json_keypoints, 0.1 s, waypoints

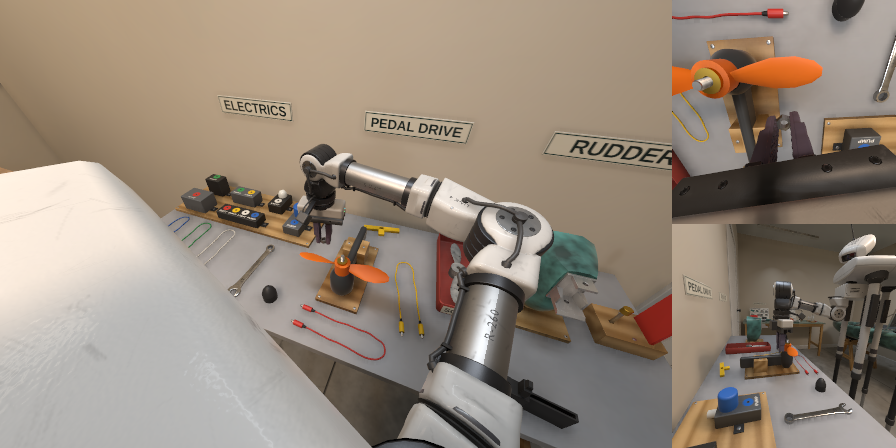R 571 407 141, 1 -1 -100, -51 86 -1, 16. Base. Camera 233 57 601, 57 51 -64, 67 -74 0
{"arm": {"points": [569.9, 408.0, 260.7, 580.2, 391.8, 140.8, 561.7, 422.8, 140.5]}, "base": [0.0, 0.0, 0.000]}

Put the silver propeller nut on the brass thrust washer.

{"arm": {"points": [559.3, 367.5, 285.7, 569.1, 353.7, 165.8, 550.2, 378.6, 165.5]}, "base": [-0.3, -0.4, 0.000]}
